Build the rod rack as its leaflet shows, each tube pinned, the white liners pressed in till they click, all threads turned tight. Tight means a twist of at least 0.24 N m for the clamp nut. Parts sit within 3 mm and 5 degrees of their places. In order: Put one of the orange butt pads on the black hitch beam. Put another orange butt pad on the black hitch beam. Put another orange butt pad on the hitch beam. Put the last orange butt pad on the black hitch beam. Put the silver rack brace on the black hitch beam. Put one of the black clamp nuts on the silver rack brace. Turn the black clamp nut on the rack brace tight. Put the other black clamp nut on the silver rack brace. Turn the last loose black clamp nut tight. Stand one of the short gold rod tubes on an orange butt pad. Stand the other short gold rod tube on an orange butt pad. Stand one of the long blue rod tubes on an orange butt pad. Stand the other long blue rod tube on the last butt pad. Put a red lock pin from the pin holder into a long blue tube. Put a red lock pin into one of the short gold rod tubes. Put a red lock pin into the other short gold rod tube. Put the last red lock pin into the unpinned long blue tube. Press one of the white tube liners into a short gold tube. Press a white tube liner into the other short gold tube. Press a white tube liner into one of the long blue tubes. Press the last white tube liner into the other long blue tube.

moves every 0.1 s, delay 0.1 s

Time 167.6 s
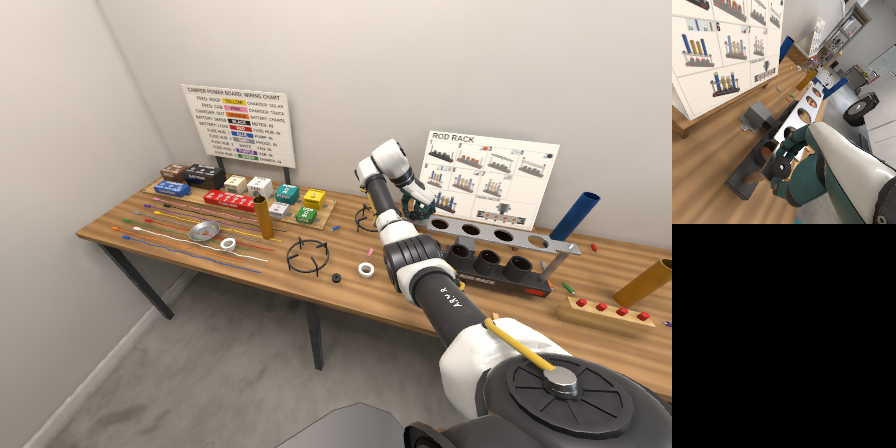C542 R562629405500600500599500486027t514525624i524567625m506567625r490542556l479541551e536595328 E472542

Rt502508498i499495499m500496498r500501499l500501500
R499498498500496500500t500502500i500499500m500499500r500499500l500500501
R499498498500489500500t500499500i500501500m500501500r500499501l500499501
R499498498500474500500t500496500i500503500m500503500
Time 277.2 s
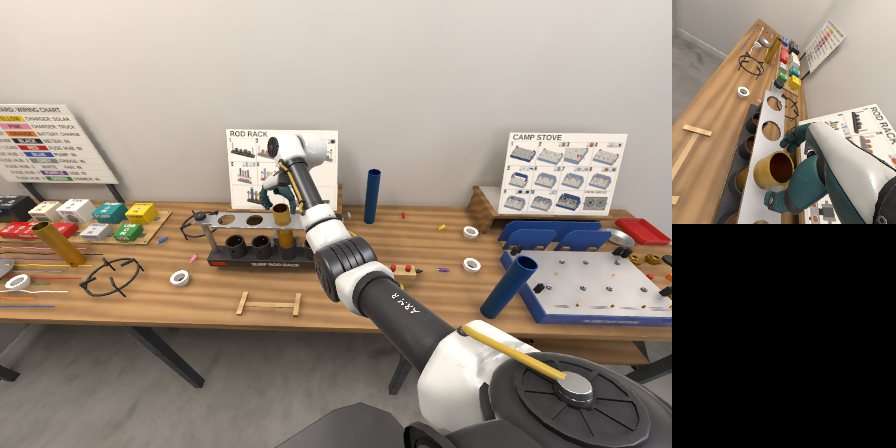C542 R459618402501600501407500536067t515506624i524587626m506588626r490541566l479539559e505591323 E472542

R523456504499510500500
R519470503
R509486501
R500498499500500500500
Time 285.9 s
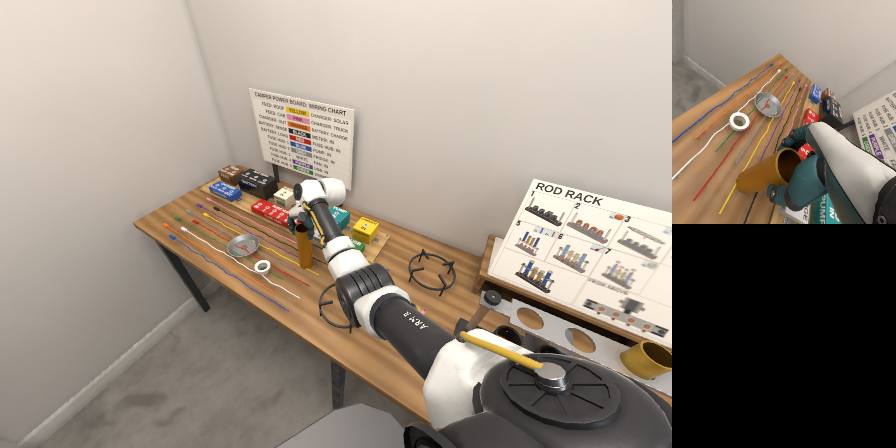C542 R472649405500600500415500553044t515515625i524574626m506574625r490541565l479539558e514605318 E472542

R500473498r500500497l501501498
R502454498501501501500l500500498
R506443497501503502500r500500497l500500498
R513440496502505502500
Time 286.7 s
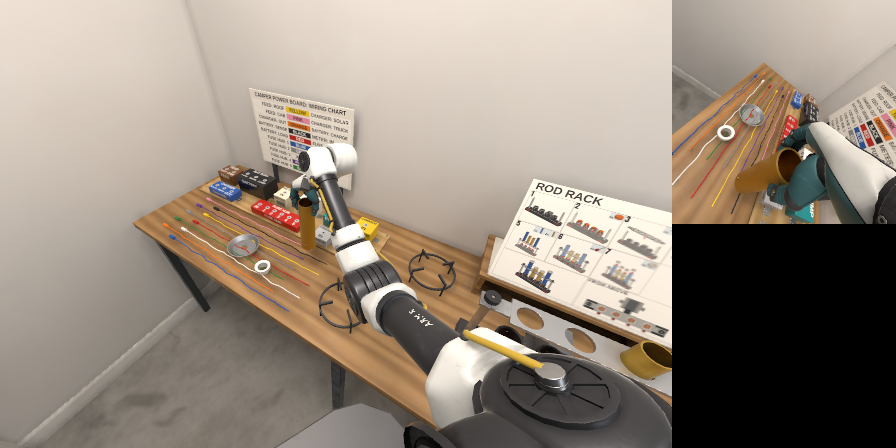C542 R478619404496600503420495560043t515516625i524573625m506574626r490541558l479540553e519604320 E472542

R524441493502507503500
R525440493503507503500
R525441493503506503500
R525440493502506503500t501523495r500502499
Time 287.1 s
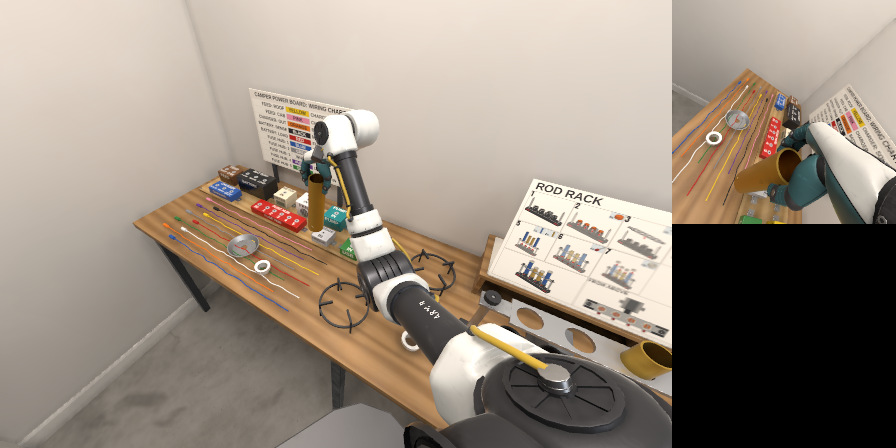C542 R488597402493599507426490567043t515516625i524573625m506574626r490541556l478541551e525601324 E472542

R525441493502506503500
R521452494502505503500
R511473496
R503491497500501500500
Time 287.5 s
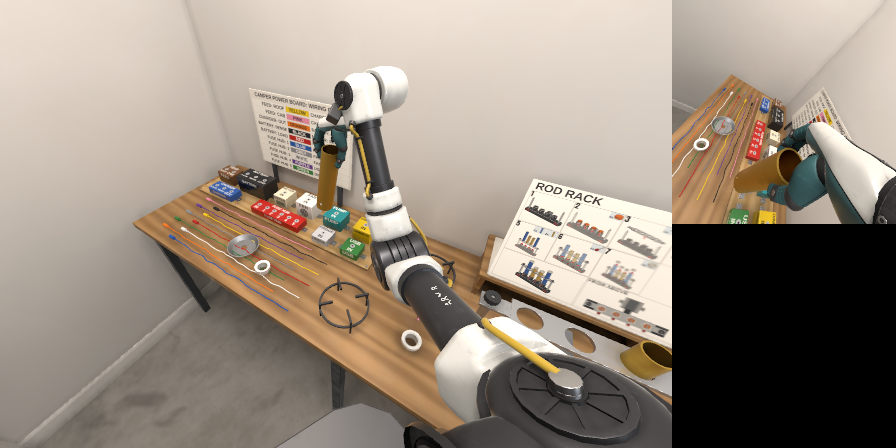C542 R497576400489599512432484572043t515516625i524573625m506574626r490543556l478541551e531593329 E472542

hold
hold
hold
B498499500
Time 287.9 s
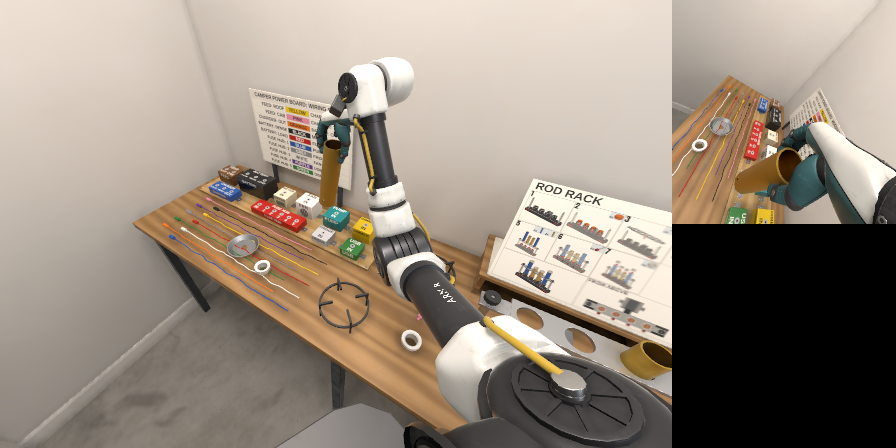C542 R498574400489599511433484572043t515516625i524573625m506574626r490543556l478541551e531592330 E472542

B495497500
B490495500
B486493500
R501497497 B482491500
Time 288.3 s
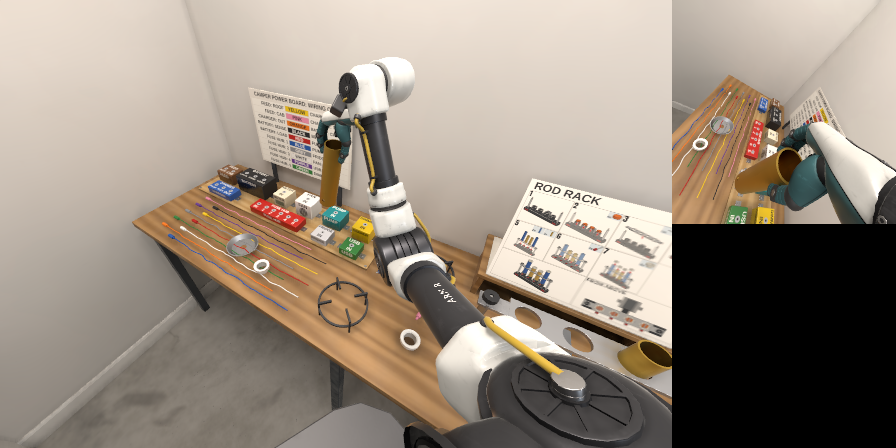C542 R499574400490599511433485572043t515516625i524573625m506574626r490543556l478541551e532592329 E472542

B478489500
Rt500523495m501487495 B474487500
B470485500
B467483500
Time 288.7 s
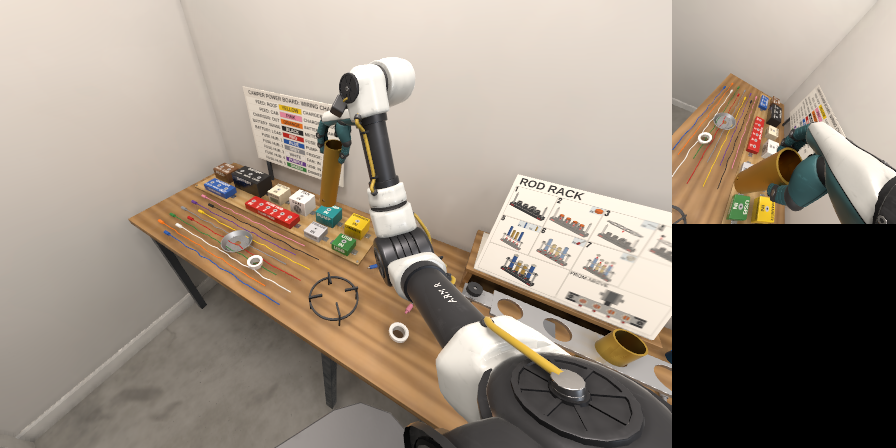C542 R499574400490599511433484572043t515516625i524573625m506574626r490543556l478541551e532592329 E472542

B464482500
B461480500
B458479501
B455477501
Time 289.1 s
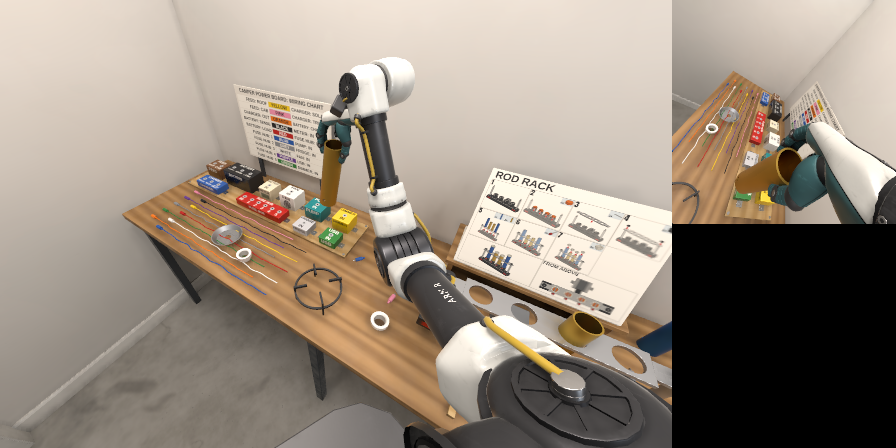C542 R498574400490599511433484572043t514516624i524573625m507574625r490543556l478541551e532592329 E472542

B452476500
Rt502523496i498490498 B451475500
B450475500
B448474500
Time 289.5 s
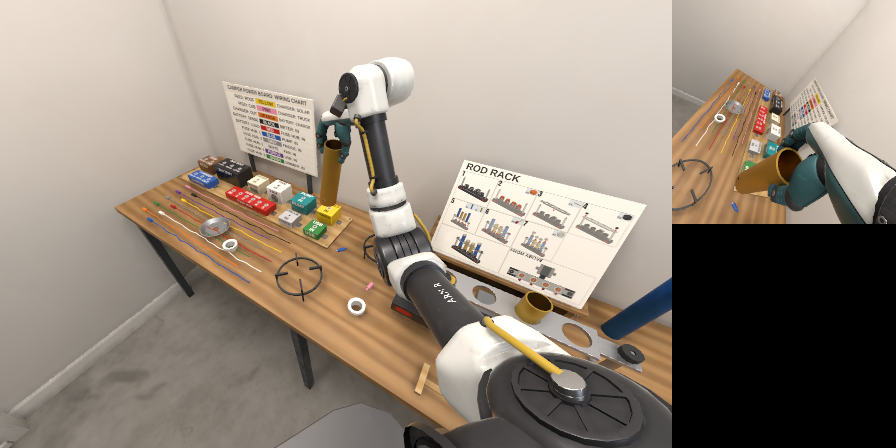C542 R498574400489599511433484572043t514516625i524573625m507574625r490543556l478541551e531592330 E472542

B446473500
B445472500
B446473500
B446473500
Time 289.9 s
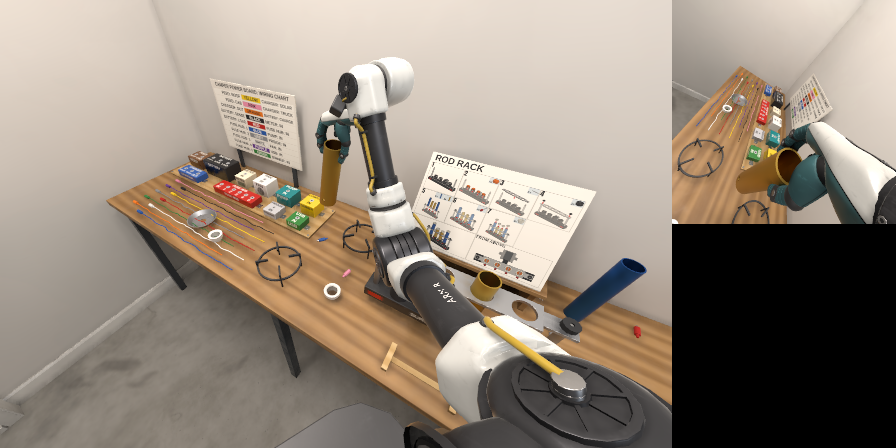C542 R498574400489599511433484572043t515516625i524573625m507574625r490543556l478541551e531592330 E472542

B446473501
B446472501
B447473500
Rt502524495 B448474500
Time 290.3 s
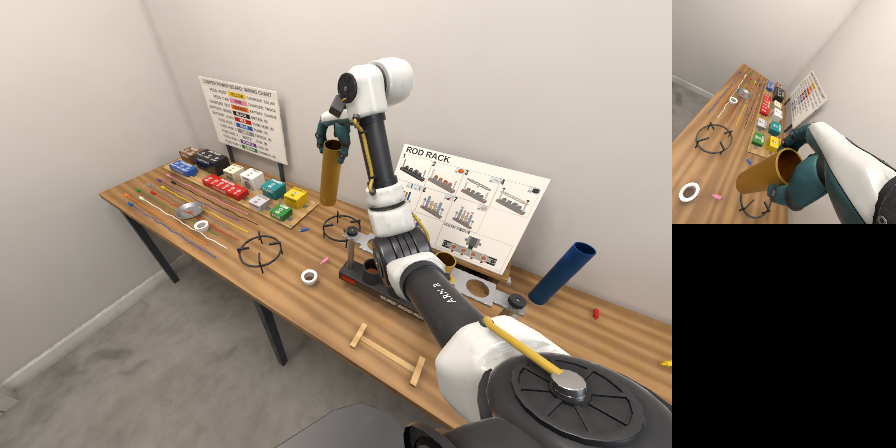C542 R498574400489599511433484572043t515516625i524573625m507574625r490543556l478541551e531592330 E472542

B450475500
B452475500
B453476500
B455478500
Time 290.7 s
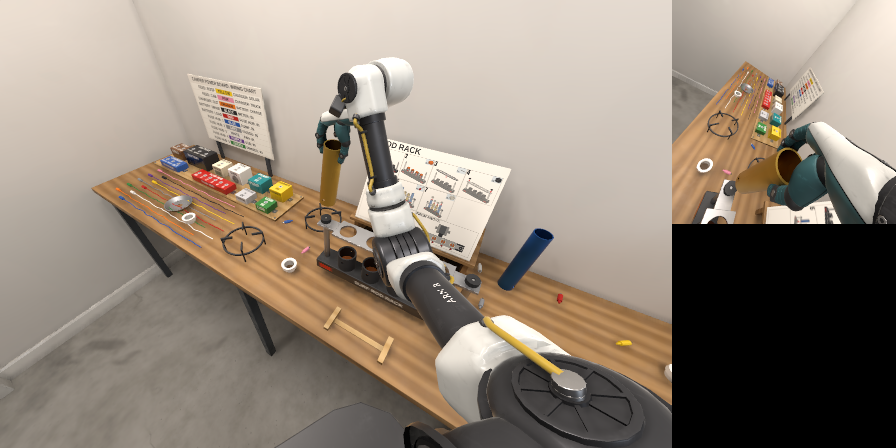C542 R498574400489599512433484572043t515516625i524573625m507574625r490543556l478541551e530592330 E472542

B459479500
B461480500
B464482500
B468484500
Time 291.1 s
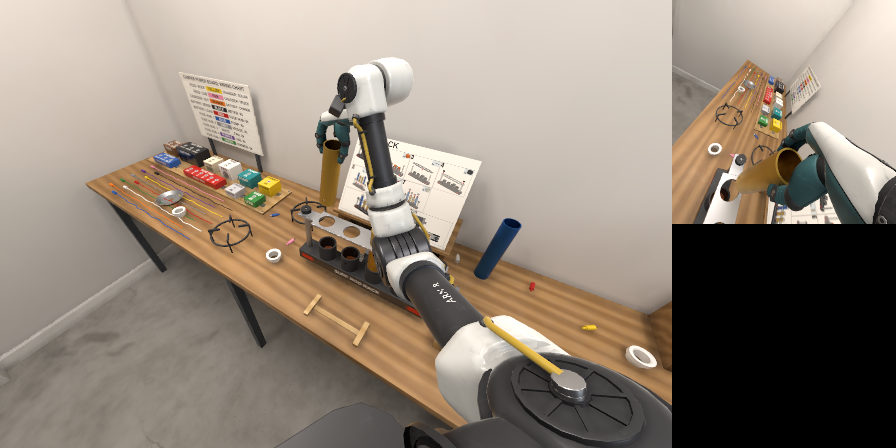C542 R498574400489599512433484572043t515516625i524573625m507574625r490543556l478541551e530592330 E472542

B472486500
B475487501
B479489501
B483492500
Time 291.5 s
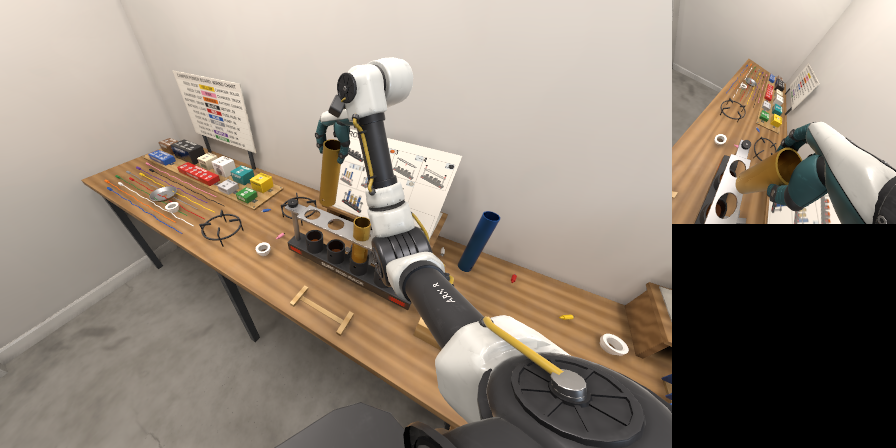C542 R498574400489599512433484572043t515516625i524573625m507574625r490543556l478541551e530592330 E472542

B487494500
B491496500
hold
hold
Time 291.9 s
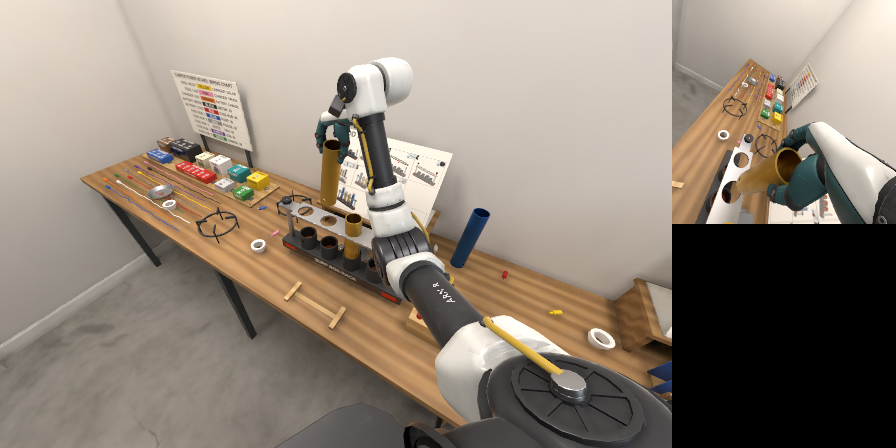C542 R498574400489599512433484572043t515516625i524573625m507574625r490543556l478541551e530592330 E472542

hold
R498510498
R499521496500501500500
R499529495
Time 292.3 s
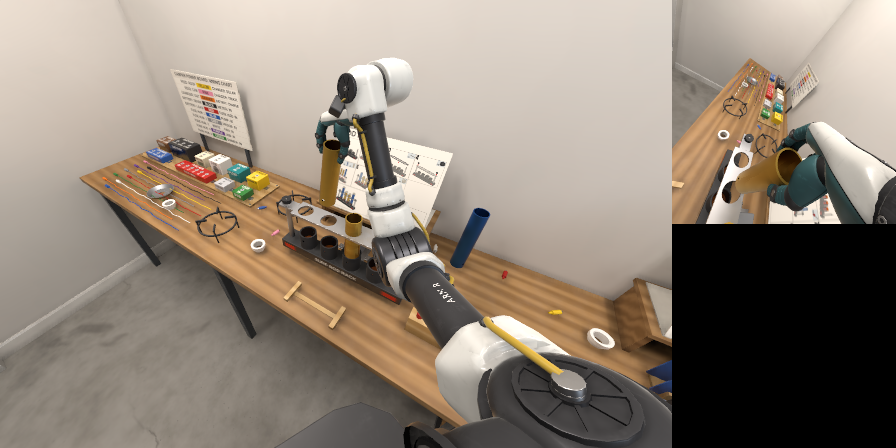C542 R498575400490599512433484572043t515516625i524573625m507574625r490543556l478541551e531592329 E472542

R498527496
R497526497500501499500
R497523497
R499515495
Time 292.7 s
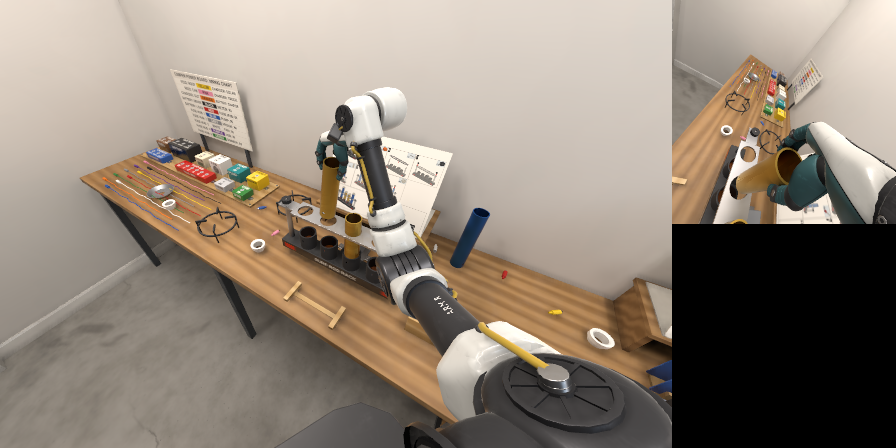C542 R497587399490599511434485573043t515516625i524573625m507574625r490543556l478541551e533601325 E472542

R502507495
R499502500498500498500
R494502506495500495500
R487504511492500493500t503523495m499487496
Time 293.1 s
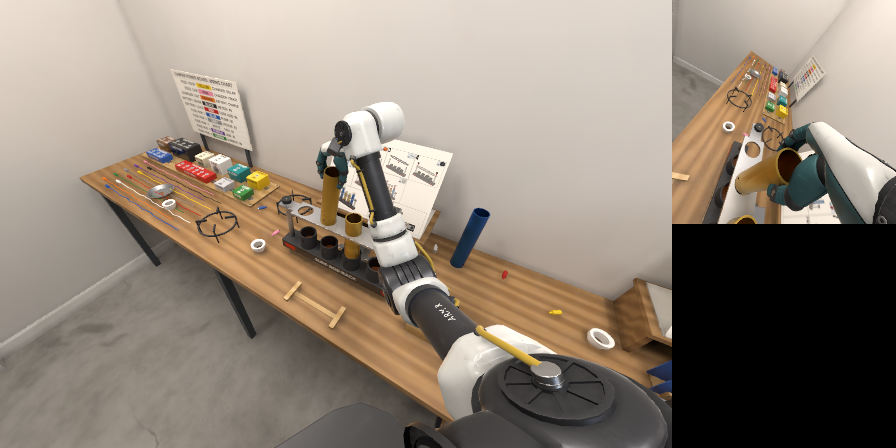C542 R497592399491599510434486574043t515516625i524573625m507574625r490543556l478541551e534603323 E472542

R485506513491500492500
R489503508494500494500
hold
R500497498
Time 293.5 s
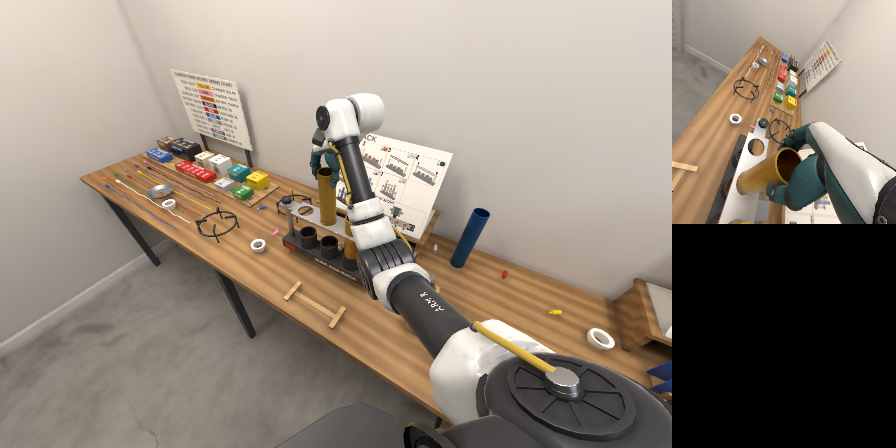C542 R494595403500600500433499574043t517516625i524573625m506573625r490543556l478541551e523596326 E472542

Rt500523495
hold
hold
R499517498
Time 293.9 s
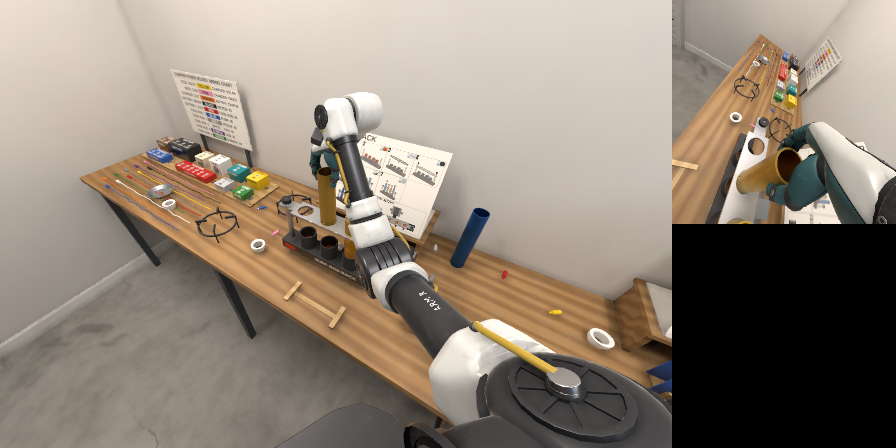C542 R493595403501600500433501574043t517516625i524573625m506573625r490543556l478541551e523596326 E472542

R500535498501500500500
R501549497
R502544497t499523495
R501535497
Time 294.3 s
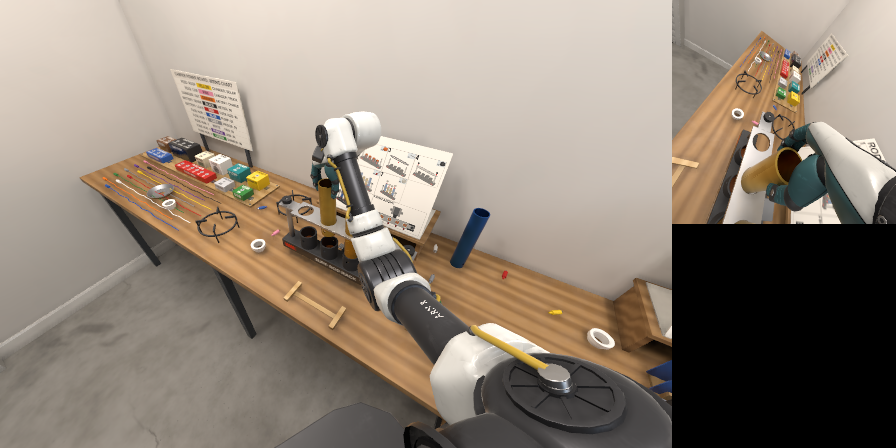C542 R494604403501600500433501574043t517516624i524573625m506573625r490543556l478541551e525602323 E472542

R500524498
R499521498
R499523498
R499522498
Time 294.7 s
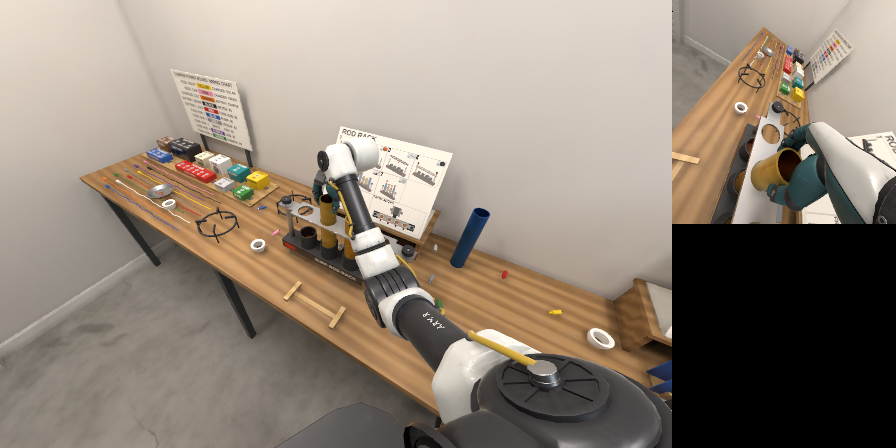C542 R494619403501600500433500574043t515516624i524573625m506573625r490543556l478541551e527608318 E472542

R500515499
R500507498
hold
hold
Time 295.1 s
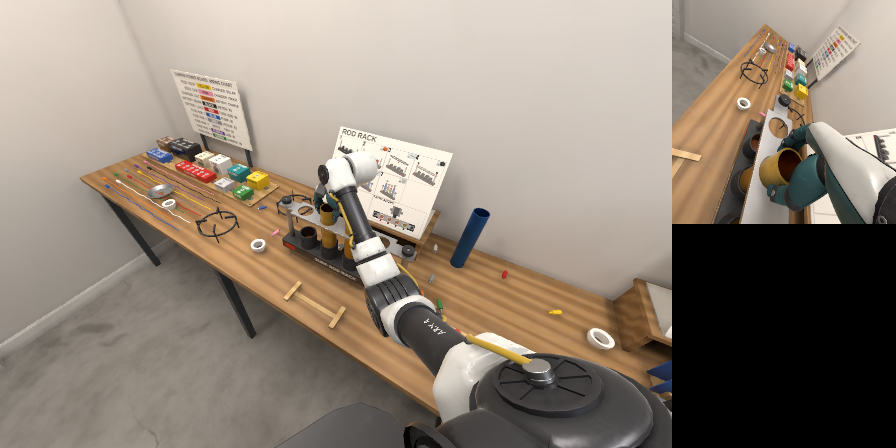C542 R494626403501600501433500574043t515516624i524573625m506573625r490543556l478541551e528611316 E472542

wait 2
R499499499t500512498i499495499m500493498
Rt501500500i500499500m500499500
Rt500498500i500502500m500502500
Rt500496500i500505500m500505500
Rt500492500i500513500m500512500r500499502l500499501
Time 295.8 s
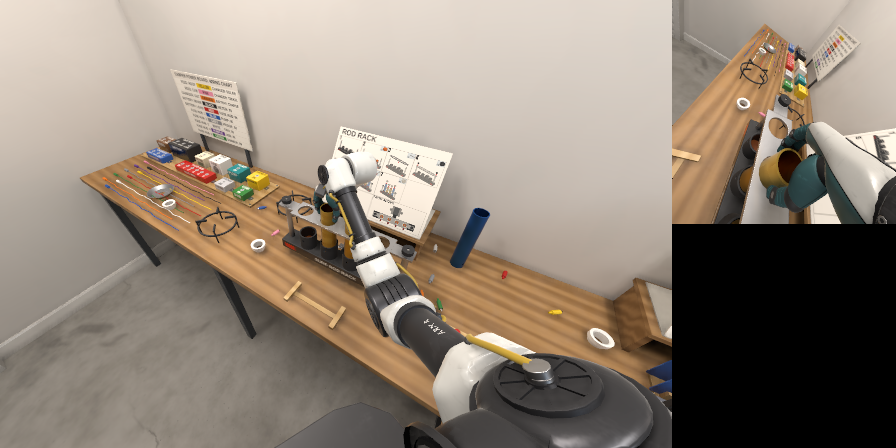C542 R494626403501600501433500574047t515513624i524574626m506575626r490543556l478541551e528611316 E472542

Rt500489500i500514500m500514500r500497503l501497503
Rt500494500i500509500m500509500r500498506l500498505
Rt500499500r500499504
Rr500500503l500500502
